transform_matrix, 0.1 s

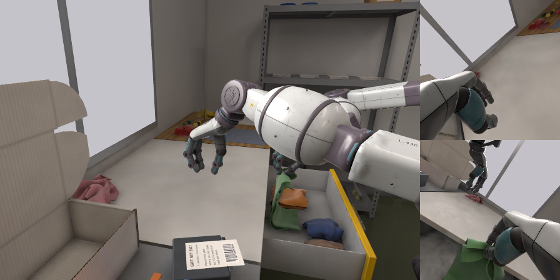R 713 -11 873, 35 0 -94, 94 -1 35, 0, tips 22 51 151, 29 72 155, 6 69 154. L 949 180 946, 0 0 -100, -95 30 0, 30, tips 22 -33 153, 30 -83 155, 6 -84 154. Base. Camera 773 897 1273, 22 -93 -31, -97 -23 1
right matrix: 0.006 0.938 0.346 0.713 1.000 -0.007 0.003 -0.011 0.005 0.346 -0.938 0.873; gripper: 0.000; thumb: 0.022 0.051 0.151; index: 0.029 0.072 0.155; middle: 0.006 0.069 0.154
left matrix: -0.302 -0.953 -0.001 0.949 -0.953 0.302 -0.001 0.180 0.001 0.000 -1.000 0.946; gripper: 0.030; thumb: 0.022 -0.033 0.153; index: 0.030 -0.083 0.155; middle: 0.006 -0.084 0.154
base: 0.000 0.000 0.000

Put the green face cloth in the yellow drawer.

right matrix: -0.004 0.889 0.458 0.724 1.000 -0.001 0.011 -0.011 0.010 0.458 -0.889 0.852; thumb: 0.024 0.071 0.142; index: 0.029 0.055 0.148; middle: 0.007 0.062 0.150
